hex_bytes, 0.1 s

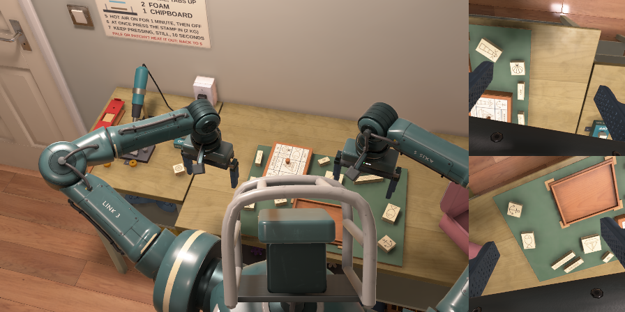R 240 908 660, 0 100 0, -92 0 39, 110. L -112 945 733, 0 100 0, -92 0 39, 110. Base. Camera 1183, -5 77 64, 100 6 0

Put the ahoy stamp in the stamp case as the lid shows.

80080080080080080000080080080080080080000081D8CB81D
